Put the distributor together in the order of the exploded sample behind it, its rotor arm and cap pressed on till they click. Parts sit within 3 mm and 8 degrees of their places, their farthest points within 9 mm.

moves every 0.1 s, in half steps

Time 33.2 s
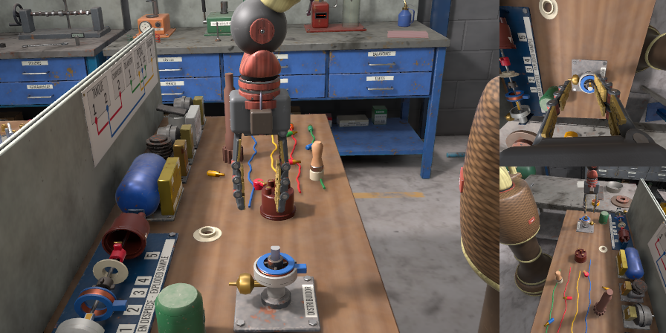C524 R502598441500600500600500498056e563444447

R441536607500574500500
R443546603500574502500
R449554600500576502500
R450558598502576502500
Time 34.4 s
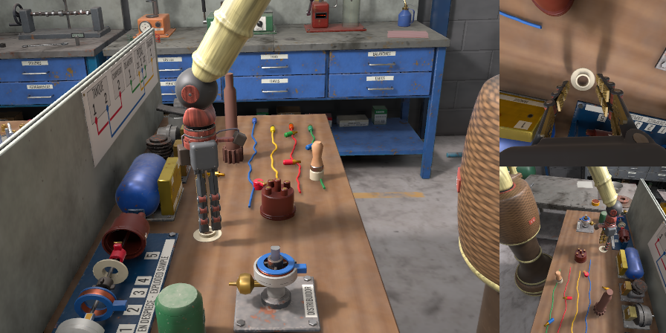C524 R476635488501600500526499403059e541483474

R502496500
R502496502500500502500
hold
R502504502
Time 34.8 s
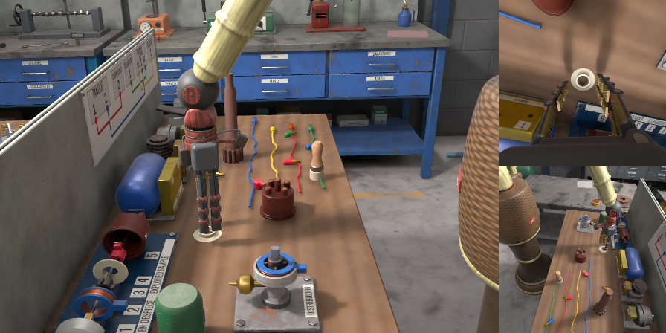C524 R475635488500600500526500403059e541483474

R502514500
R502522500500500500491
R502524500
R502518500
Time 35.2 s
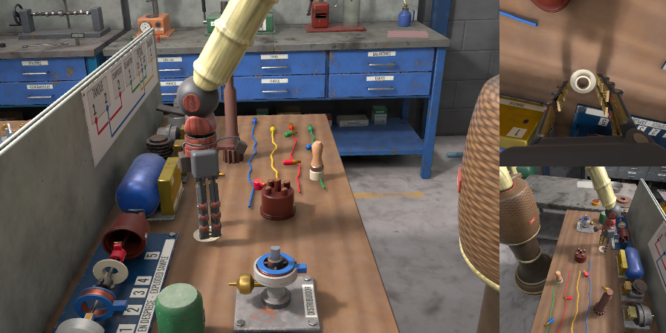C524 R475639487500600500526500403059e540486474

hold
hold
R504496502500500500475
hold
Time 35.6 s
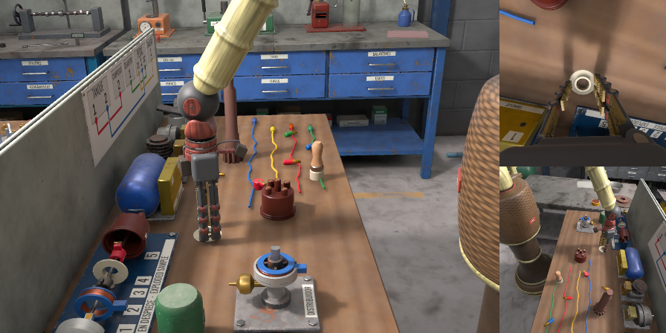C524 R475640487500600500526500403045e539487474

hold
hold
R502496500
hold
R502496500500500502494
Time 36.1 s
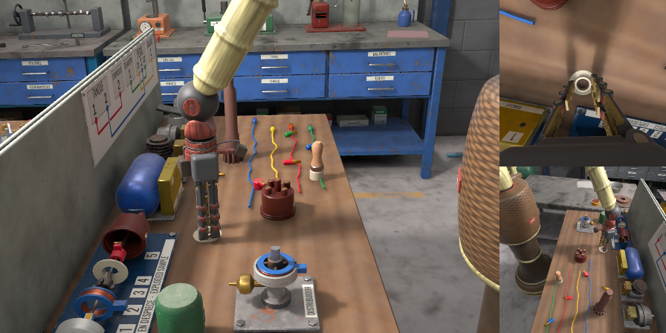C524 R475640487500600500526500403036e539488474

R502496502
hold
hold
hold
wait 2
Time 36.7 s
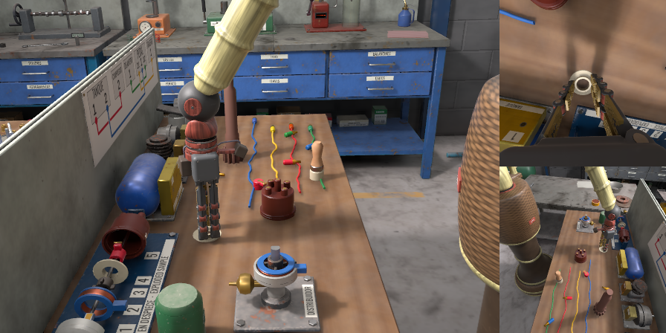C524 R475640487500600500526500403036e539487474

R504470500
R506442497
R514408480
R529394457498500498500
